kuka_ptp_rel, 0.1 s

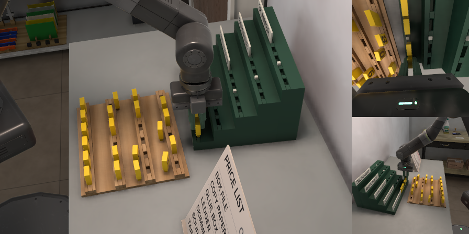R joints 34 53 75 0 52 -95, 491 -374 69, 0 1 -100, 87 -49 0, 11. Torso joints 527. Base. Camera 49 -1020 901, 36 60 -72, 82 -57 -6

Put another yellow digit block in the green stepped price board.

PTP_REL {A1 -0.02, A2 0.38, A3 0.01, A4 0.00, A5 -0.39, A6 0.02}
GRIP(0.0)
